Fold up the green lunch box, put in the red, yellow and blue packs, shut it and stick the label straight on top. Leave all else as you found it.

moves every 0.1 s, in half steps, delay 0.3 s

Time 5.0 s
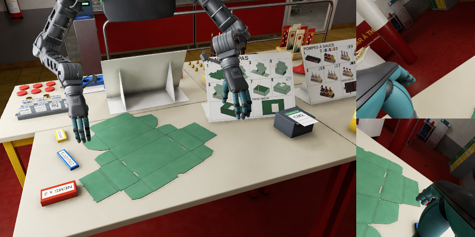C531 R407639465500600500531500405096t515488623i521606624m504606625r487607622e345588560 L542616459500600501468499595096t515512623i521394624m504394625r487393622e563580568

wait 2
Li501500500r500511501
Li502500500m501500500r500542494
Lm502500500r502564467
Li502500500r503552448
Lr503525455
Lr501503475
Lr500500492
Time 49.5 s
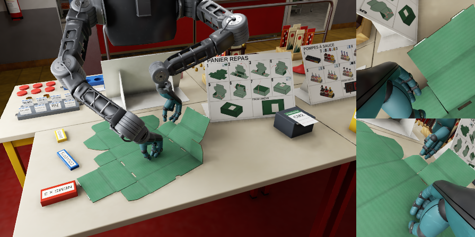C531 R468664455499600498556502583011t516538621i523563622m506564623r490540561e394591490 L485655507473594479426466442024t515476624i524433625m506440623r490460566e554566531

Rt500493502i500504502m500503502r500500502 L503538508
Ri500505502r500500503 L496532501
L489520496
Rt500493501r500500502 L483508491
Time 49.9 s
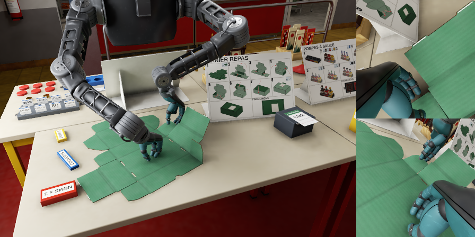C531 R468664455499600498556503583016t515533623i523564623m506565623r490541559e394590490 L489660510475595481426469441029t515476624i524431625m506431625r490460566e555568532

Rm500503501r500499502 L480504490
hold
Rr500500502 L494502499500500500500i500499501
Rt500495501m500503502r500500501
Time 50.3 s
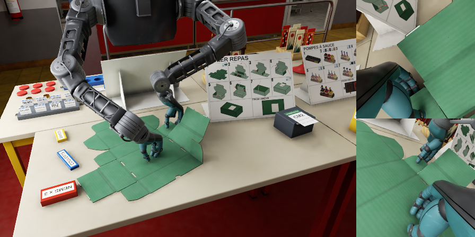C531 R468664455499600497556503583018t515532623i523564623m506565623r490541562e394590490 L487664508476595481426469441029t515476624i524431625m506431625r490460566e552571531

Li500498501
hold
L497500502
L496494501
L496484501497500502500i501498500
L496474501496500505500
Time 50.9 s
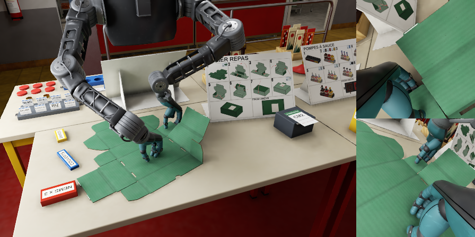C531 R468664455499600497556503583021t515530623i523565623m506566623r490541564e394590490 L486664507476595481426469441029t515476624i523432625m506431625r490460566e551571531

Rt500496501 L494468499495500506500i500501499
Rt500497501 L492466496496500505500i500501500
L488468494498500504500
L487470493498500504500
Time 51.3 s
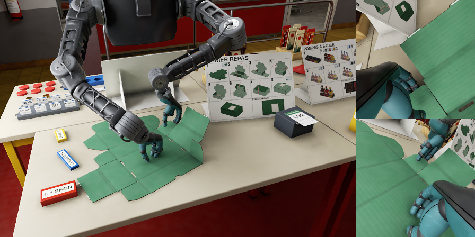C531 R468664455499600497556503583021t515530623i523565623m506566623r490541564e394590490 L485660507474594479426467441030t515476624i524430626m506431625r490460566e552570531

L485474494498500504500
Rt500496501 L488478494498500504500
L497494502500500500500
L510512513502500496500
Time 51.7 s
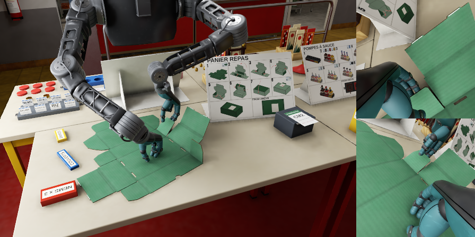C531 R468664455499600497556503583021t515530623i523565623m506566623r490541564e394590490 L483653505471593477427463442030t515476624i524430626m506430625r490460566e553567531

L517528519504500495500
L519534518504500495500
L519528518504500495500
L518520517505500496500
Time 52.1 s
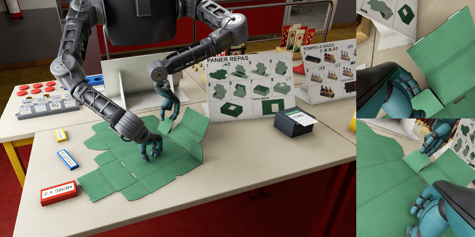C531 R468664455499600497556503583021t515530623i523565623m506566623r490541564e394590490 L483653506472593478427464442030t515476624i524430626m506430625r490460566e553566531

L513524513505500496500
L507536510
L499536506502500496500
L493526498
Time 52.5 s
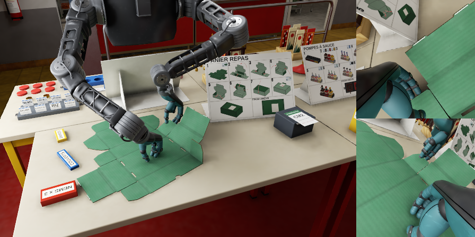C531 R468664455499600497556503583021t515530623i523565623m506566623r490541564e394590490 L487658508474595480426467441030t515476624i524430626m506431625r490460566e554568532

L484514492500500500500
L480508490
L482506493
hold
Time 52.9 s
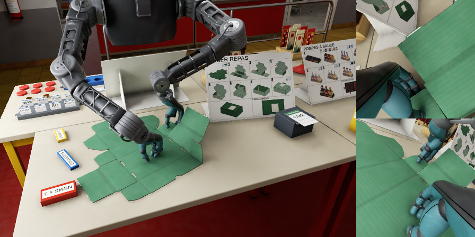C531 R468664455499600497556503583021t515530623i523565623m506566623r490541564e394590490 L487664508477595481425470441029t515476624i524432625m506431625r490460566e552571531

Li500497500
Li500497501
Li500496501
L497502502e498494497
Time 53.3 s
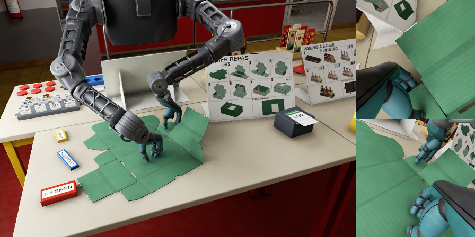C531 R468664455499600497556503583021t516530623i523565623m506566623r490541564e394590490 L485664507477595481425470441029t515476624i524432625m506431625r490460566e550572530

L497498502i500496501
L497490502500500503500i500496501
L498480504498500504500
L496470501495500506500i501500500
L493466498495500506500i500502499
L492466496496500505500
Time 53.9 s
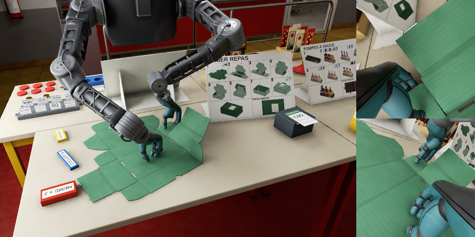C531 R468664455499600497556503583021t515530623i523565623m506566623r490541564e394590490 L485663507476595481426469441031t515476624i524429626m506431625r490460566e550570530

L489470496498500504500
L485472494498500504500
L484474492498500504500
L490484497
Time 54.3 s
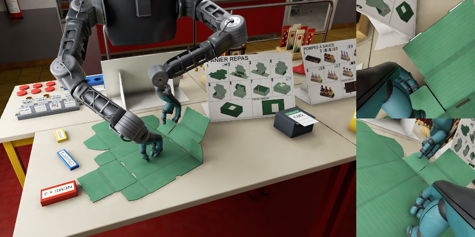C531 R468664455499600497556503583021t515530623i523565623m506566623r490541564e394590490 L484656506472594478427465442030t515476624i524430625m506431625r490460566e553567531

L505504506502500499500
L518520517504500495500
L520530520504500495500m500501500
L517530519504500495500
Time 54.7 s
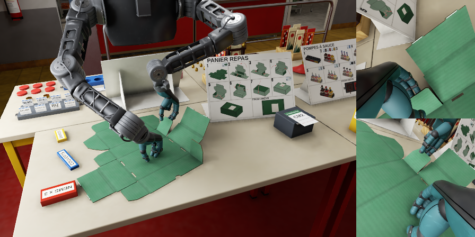C531 R468664455499600497556503583021t515530623i523565623m506566623r490541564e394590490 L482651504470593477428462442030t515476624i524430625m506430625r490460566e553565530

L516524518505500496500
L515520516505500496500
L513530513504500495500
L506538508
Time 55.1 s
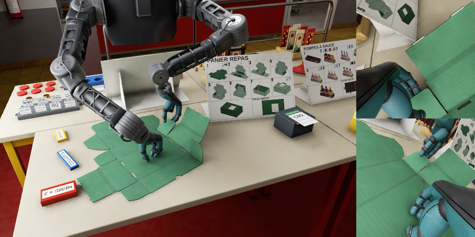C531 R468664455499600497556503583021t515530623i523565623m506566623r490541564e394590490 L485656507473594479426466442030t515476624i524430625m506431625r490460566e554567531

L496532501m500499500
L488520494
L483510491
L481506492i500499501
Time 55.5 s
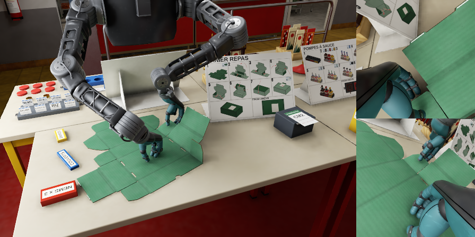C531 R468664455499600497556503583021t515530623i523565623m506566623r490541564e394590490 L488662509476595481425469441030t515476624i524430625m506431625r490460566e553569532

L486506495
Li501498501
Li501498501
Li501497501
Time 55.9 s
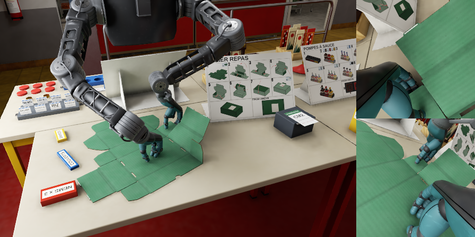C531 R468664455499600497556503583021t516530623i523565623m506566623r490541564e394590490 L486664507476595481425470441029t515476624i523432624m506431625r490460566e550571530

Lm500500501
L497500502
L497494502i501496502
L498484501498500504500
L498474501496500505500i500498500
L494468499495500506500i499501499m500500499
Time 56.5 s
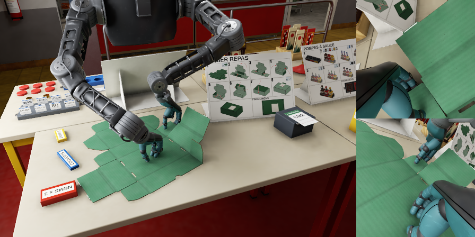C531 R468664455499600497556503583021t515530623i523565623m506566623r490541564e394590490 L485663507476595481425470441030t515476624i524431625m506431626r490460566e550571530

L490468497496500505500i499502499
L489468496496500505500
L488470494498500504500
L485474494498500504500
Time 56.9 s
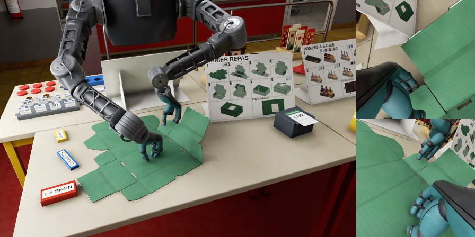C531 R468664455499600497556503583021t515530623i523565623m506566623r490541564e394590490 L484658506473594478426465442031t515476624i524429626m506431625r490460566e552569531

L485478494498500504500
L497492502500500500500m500501500
L513512513502500496500
L520528520505500494500
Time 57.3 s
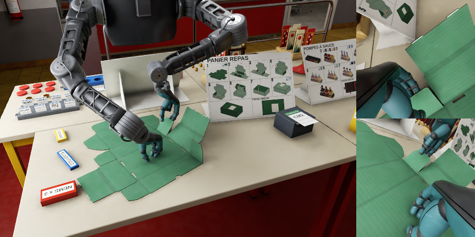C531 R468664455499600497556503583021t515530623i523565623m506566623r490541564e394590490 L482652504471593477428462442031t515476624i523430626m506430625r490460566e553566531

L520532520
L518528517505500496500
L518520517505500496500
L513524513504500495500
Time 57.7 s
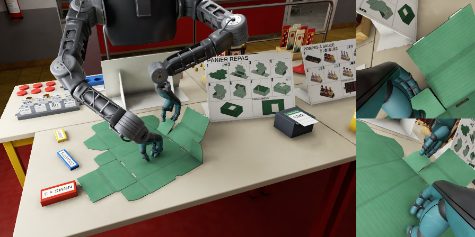C531 R468664455499600497556503583021t515530623i523565623m506566623r490541564e394590490 L484655506473594478427465442030t515476624i523430626m506430625r490460566e553566531

L508536511502500496500
L499536506
L493526498502500499500
L484514492
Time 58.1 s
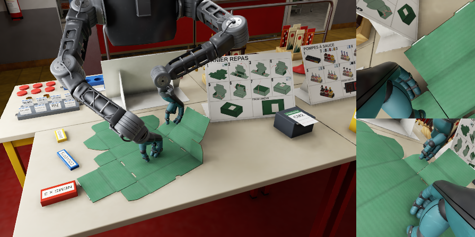C531 R468664455499600497556503583021t515530623i523565623m506566623r490541564e394590490 L488660509475595480426469441030t515476624i523430626m506431625r490460566e554568532

L479508489
L481506492
Li501497501
hold
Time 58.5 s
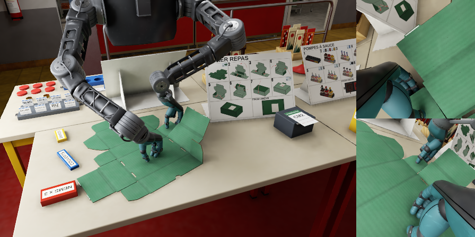C531 R468664455499600497556503583021t516530623i523565623m506566623r490541564e394590490 L487664508477595481425470441029t515476624i523433625m506431625r490460566e552571531

hold
L498490504496500505500i501496501
L500472503494500509500
L495450496488500517500i500498500
L483440491483500523500i500501500
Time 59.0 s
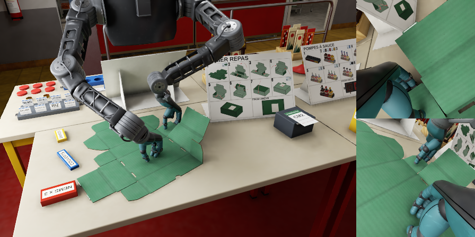C531 R468664455499600497556503583021t516530623i523565623m506566623r490541564e394590490 L485664507477595481425470441029t515476624i523433625m506431625r490460566e550571530

L469444479481500522500e523470507
L456456468486500518500
L444472460491500512500
L440490458496500508500
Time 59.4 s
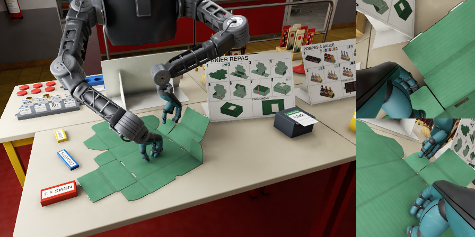C531 R468664455499600497556503583021t515530623i523565623m506566623r490541564e394590490 L483655505467591474429458443031t515476624i524429626m506431625r490460566e556567533

L440510458498500501500i499502499
L444526460503500498500
L451540465505500494500i500501500
L457548470507500492500
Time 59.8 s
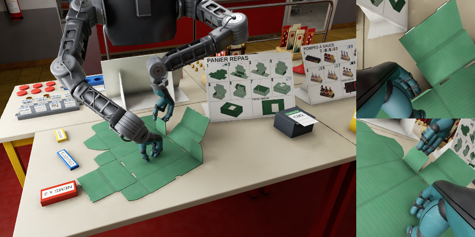C531 R468664455499600497556503583021t515530623i523565623m506566623r490541564e394590490 L473649497459585468433448447031t515476624i524430626m506430625r490460566e552565530

L468550481507500490500
L479548489507500492500
L489536496504500495500
Li500498500
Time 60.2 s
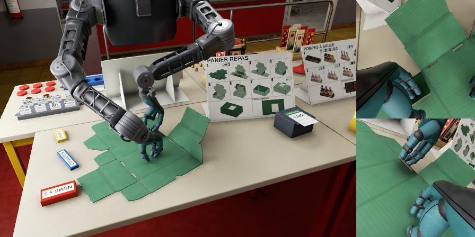C531 R468664455499600497556503583021t515530623i523565623m506566623r490541564e394590490 L463656489462588470432452445030t515476624i524431626m506431625r490460566e538570525

L502490506497500502500m500498501
L511460514496500505500i501493502m500497502
L532440529i500494501m500498501
L550438542502500499500
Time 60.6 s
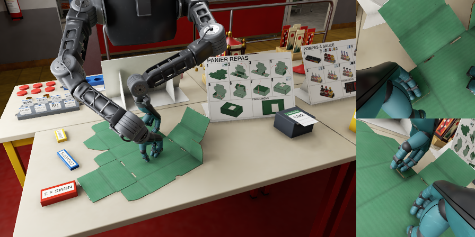C531 R468664455499600497556503583021t516530623i523565623m506566623r490541564e394590490 L462661488467591474429458443026t515476624i523436624m506433624r490460566e531573524

L564456554507500492500i500499500
L570468559510500487500i500502500
L569456558513500485500
L559440551513500485500i500502500
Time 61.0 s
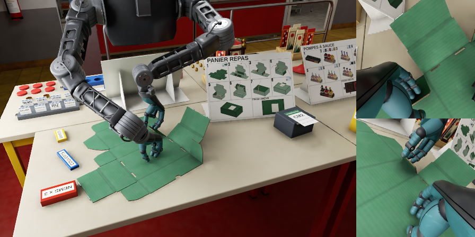C531 R468664455499600497556503583021t515530623i523565623m506566623r490541564e394590490 L467651493465590472430456444031t515476624i524428626m506430626r490460566e541568525

L534452532509500488500
L514482515
hold
hold
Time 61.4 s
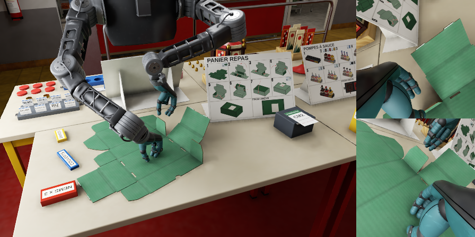C531 R468664455499600497556503583021t515530623i523565623m506566623r490541564e394590490 L481642504474594479426467441030t515476624i524430626m506430626r490460566e552561529

hold
L497500502
L496500501
hold
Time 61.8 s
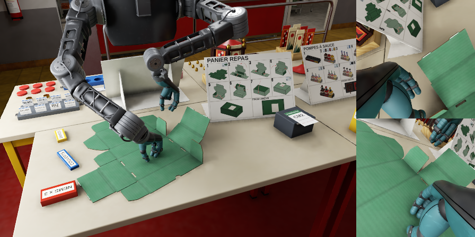C531 R468664455499600497556503583021t515530623i523565623m506566623r490541564e394590490 L483639505476595481426470441030t515476624i524430626m506430626r490460566e553559529

L497500500
hold
hold
hold
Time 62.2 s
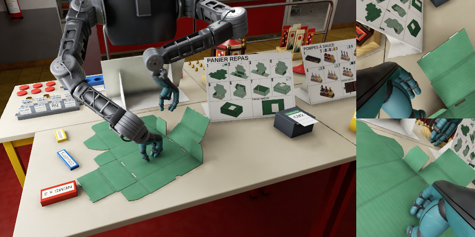C531 R468664455499600497556503583021t515530623i523565623m506566623r490541564e394590490 L483639505476595481426470441030t515476624i524430626m506430626r490460566e552559529

R487530503
R488526504
R499526508
R509526516e508502501
R520526520
R531524524
R536524528
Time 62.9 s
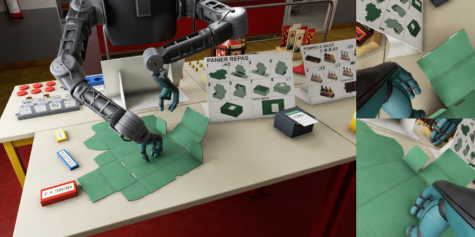C531 R468664455498600497556503583022t515528623i523564623m506566624r490541564e394590490 L483639505476595481426470441030t515476624i524430626m506430626r490460566e552559529

R536524528 L505502506
R519524521
R504524512
hold
